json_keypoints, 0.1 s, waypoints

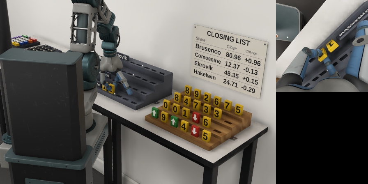R 519 -26 13, 9 0 -100, 82 -57 7, 8, tips 0 -12 157, 124 0 138, 0 14 159, -124 0 138. Base. Camera -1149 -449 764, 90 16 -41, 18 -98 1
{"arm": {"points": [508.6, -26.0, 132.2, 507.9, -17.6, 11.7, 530.5, -33.5, 13.6], "thumb": [0.0, -12.4, 157.2], "index": [123.8, 0.0, 137.8], "middle": [0.0, 14.3, 158.9], "ring": [-123.9, 0.0, 137.8]}, "base": [0.0, 0.0, 0.000]}

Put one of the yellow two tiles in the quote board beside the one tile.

{"arm": {"points": [508.5, -26.1, 133.1, 511.0, -19.8, 12.9, 527.3, -31.3, 14.3], "thumb": [0.0, -7.4, 154.9], "index": [123.9, 0.0, 137.7], "middle": [0.0, 7.4, 155.6], "ring": [-123.9, 0.0, 137.7]}}
